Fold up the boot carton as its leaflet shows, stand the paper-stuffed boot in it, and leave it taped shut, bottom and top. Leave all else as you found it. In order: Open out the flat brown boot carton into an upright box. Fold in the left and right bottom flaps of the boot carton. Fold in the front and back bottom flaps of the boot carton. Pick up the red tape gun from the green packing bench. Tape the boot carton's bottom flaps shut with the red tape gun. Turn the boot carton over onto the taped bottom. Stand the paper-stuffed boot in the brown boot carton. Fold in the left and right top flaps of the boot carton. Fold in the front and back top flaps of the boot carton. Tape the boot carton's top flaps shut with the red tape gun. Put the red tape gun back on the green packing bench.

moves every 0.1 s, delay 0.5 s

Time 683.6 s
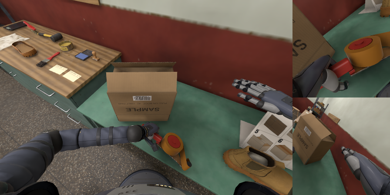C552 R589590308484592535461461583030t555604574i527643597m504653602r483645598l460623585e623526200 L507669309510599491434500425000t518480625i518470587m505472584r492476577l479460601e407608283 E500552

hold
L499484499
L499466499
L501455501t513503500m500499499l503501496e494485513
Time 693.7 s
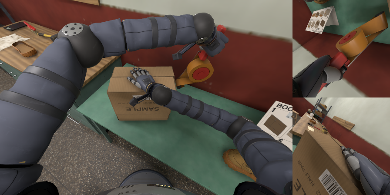C552 R488613354481590538462457582031t557604574i527644596m504654600r482645596l460623584e581600292 L562562374524523594424444533000t537430603i519468584m505469576r491468576l482472573e458534315 E500552

Rm500499501r500498502l500499500 L491500502
R502511499496500497500l500499500 L495500501499501505500r499498499
Lr499498498
Rm500498502
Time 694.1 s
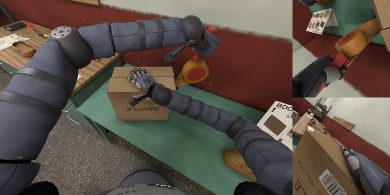C552 R487613354481590538462457582031t556604574i527644596m504654601r482645597l460623585e581600292 L555563373524523594423445533000t537430603i519468584m506469576r491468576l482472572e450536317 E500552

L495498501
Rt500498502i497493508 L494488501500499504500
L491478501500498503500
Rt499499502 L486474500500498500500
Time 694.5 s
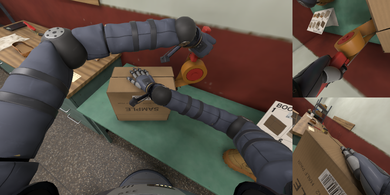C552 R487613354481590538461457582031t557603574i527644596m505654601r482645597l460622585e581600292 L552563373525523594422447533000t538430603i520468584m506469576r491467576l482473572e447537317 E500552

Rt500499502 L480475500500498497500
Rt497500502i497493507 L474477501500499494500
Rt500499502 L468480502499500491500
R502512499t499499502 L461486502499501487500
